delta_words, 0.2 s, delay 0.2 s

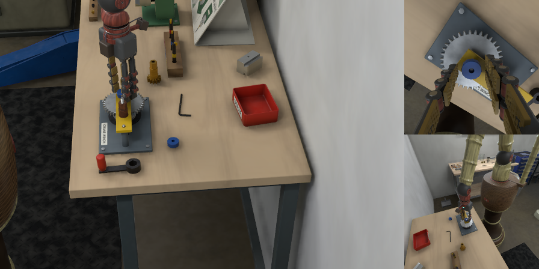R -202 1080 1406, 0 100 -1, 72 -1 -70, 42. Camera 1181, 1 66 75, 100 -1 0

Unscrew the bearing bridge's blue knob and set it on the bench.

R left 1 tipaway 0 close 20
